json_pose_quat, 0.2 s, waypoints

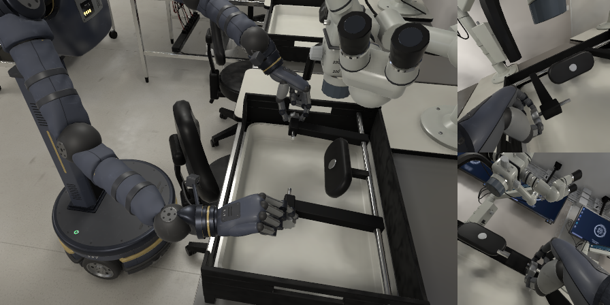R 712 -481 122, 83 20 -52, 53 0 85, 15, tips 14 26 124, 15 67 125, 6 44 65, -10 41 58, -21 40 53. L 716 -135 124, 10 -30 -95, -99 0 -11, 15, tips 15 -26 124, 15 -68 125, 7 -44 65, -10 -40 58, -21 -40 52. Camera 675 -926 698, -13 73 -67, 99 17 0
{"right": {"position": [0.712, -0.481, 0.122], "rotation": [0.278, 0.583, 0.649, 0.403], "gripper": 0.015, "thumb": [0.014, 0.026, 0.124], "index": [0.015, 0.067, 0.125], "middle": [0.006, 0.044, 0.065], "ring": [-0.010, 0.041, 0.058], "little": [-0.021, 0.040, 0.053]}, "left": {"position": [0.716, -0.135, 0.124], "rotation": [0.068, 0.692, -0.704, 0.144], "gripper": 0.015, "thumb": [0.015, -0.026, 0.124], "index": [0.015, -0.068, 0.125], "middle": [0.007, -0.044, 0.065], "ring": [-0.010, -0.040, 0.058], "little": [-0.021, -0.040, 0.052]}}

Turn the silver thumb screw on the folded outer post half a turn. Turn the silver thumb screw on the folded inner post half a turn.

{"right": {"position": [0.712, -0.482, 0.122], "rotation": [0.311, 0.563, 0.635, 0.429], "gripper": 0.000, "thumb": [0.017, 0.046, 0.118], "index": [0.018, 0.047, 0.118], "middle": [0.006, 0.045, 0.063], "ring": [-0.010, 0.041, 0.057]}, "left": {"rotation": [0.118, 0.697, -0.697, 0.125], "gripper": 0.001, "thumb": [0.017, -0.046, 0.118], "index": [0.018, -0.047, 0.118], "middle": [0.007, -0.044, 0.063], "ring": [-0.009, -0.041, 0.057]}}
